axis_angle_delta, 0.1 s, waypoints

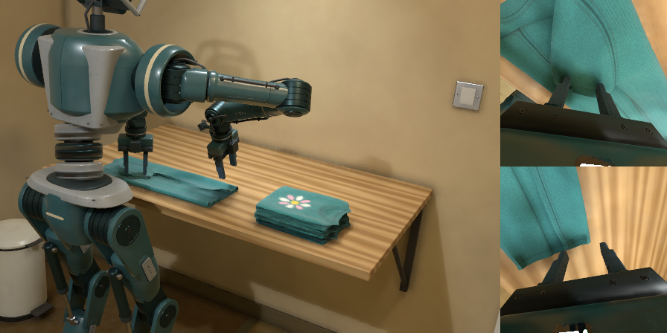R 372 -212 887, 35 -1 -94, 94 -1 35, 60. L 296 95 828, 1 1 -100, 60 -80 0, 48. Base. Camera -1128 -1087 1544, 83 44 -35, 49 -87 7

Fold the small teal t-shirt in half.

right position: 0.0 -0.1 -0.1; rotation: -0.51 0.66 -0.54 0.4
left position: -1.6 0.0 0.0; rotation: -0.13 -0.18 0.97 0.8; gripper: 5.2
base: 0.0 0.0 0.0
